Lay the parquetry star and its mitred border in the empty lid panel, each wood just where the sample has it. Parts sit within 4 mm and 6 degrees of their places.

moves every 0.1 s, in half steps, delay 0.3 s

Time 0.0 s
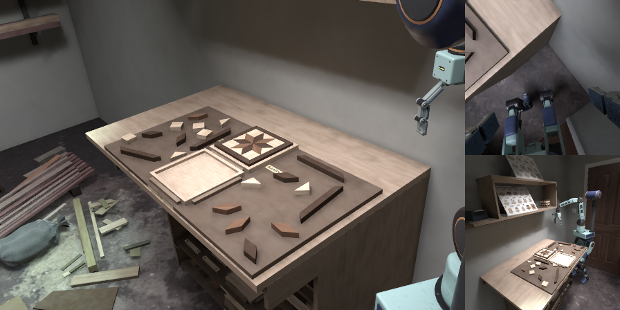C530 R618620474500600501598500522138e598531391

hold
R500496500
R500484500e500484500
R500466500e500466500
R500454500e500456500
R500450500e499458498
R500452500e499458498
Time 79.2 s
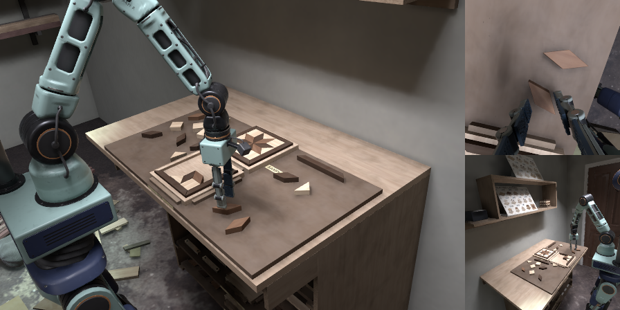C530 R481664486500600500461500408041e430522490

R500510500
hold
R500500500500500500481
hold
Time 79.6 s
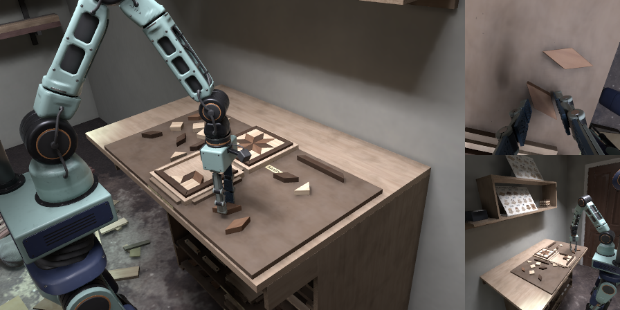C530 R480668486500600500460500408041e433524491

hold
hold
hold
hold
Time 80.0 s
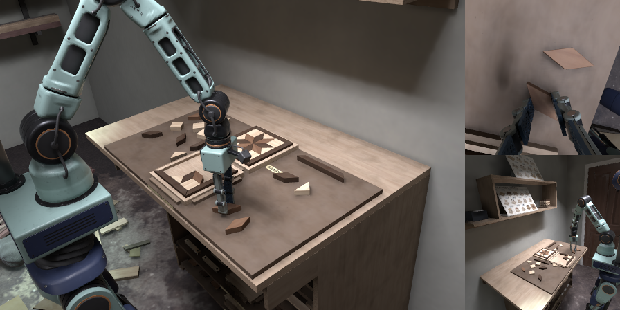C530 R480669486500600500460500408031e434525491

R500498500
R500486500
R498472501
R492462509
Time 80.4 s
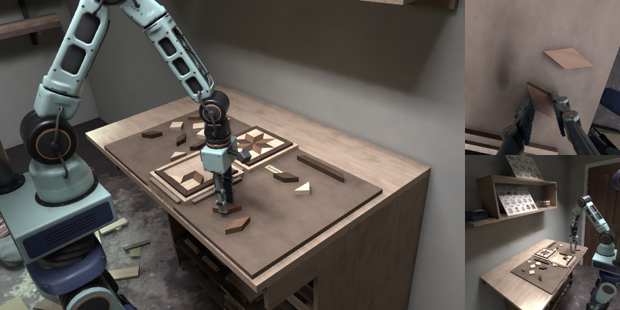C530 R480669486500600500460500408030e434525491

R482460521500496500500
R461472549498490501500
R442486576498488501500
R431496594500484500500
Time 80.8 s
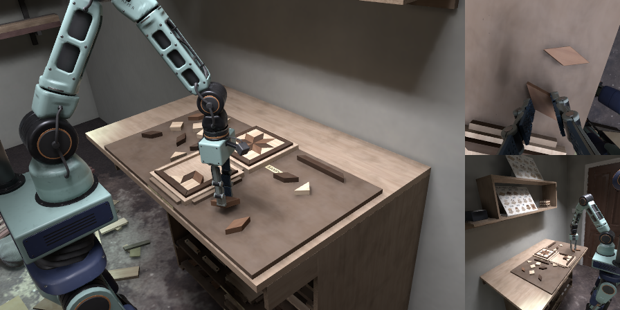C530 R479662488500600500460500408030e429522490

R423498600500482500500
R423500600501484502500e450494533
R422504601501484502500
R427506594501484502500
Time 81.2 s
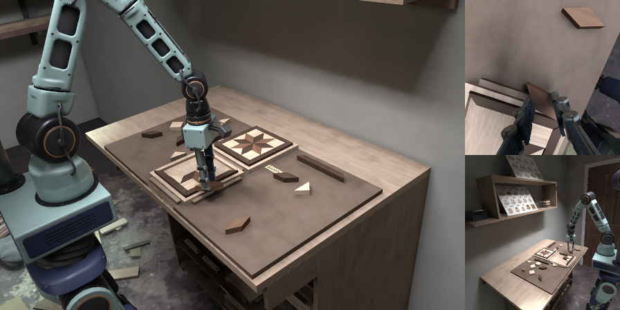C530 R468659502500600499469499405030e419518494

R436506582503484501500
R458504556503490501500
R478504531
R493502513501498502500
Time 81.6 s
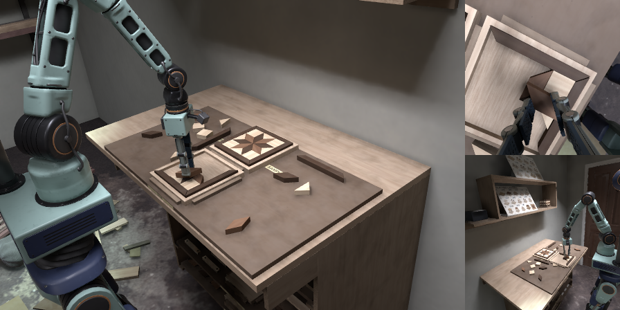C530 R450660526500600499482499402030e408518501

R499500503
hold
R500500500
hold
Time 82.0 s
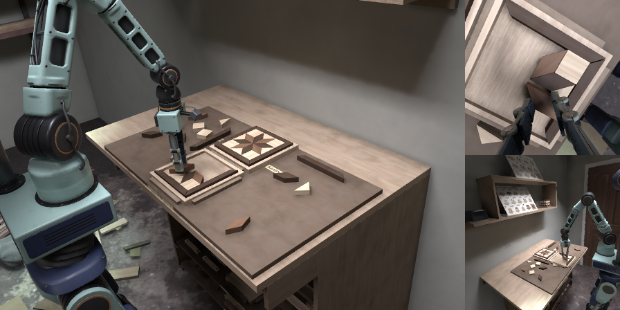C530 R445661532500600499486499401030e406518504

R500504500
R502508499
R502510499
R500510500
R499510498
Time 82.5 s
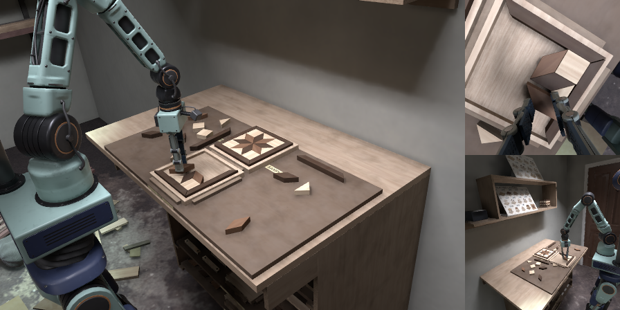C530 R445661532500600500486500401030e406518504

R498510497
R498508497
R501508497
hold
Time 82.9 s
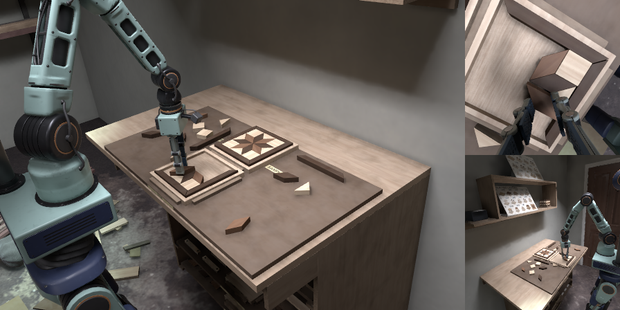C530 R445663532500600499486499401030e407519506

R500502500
hold
R499500498500500500510
R499500498500500500506
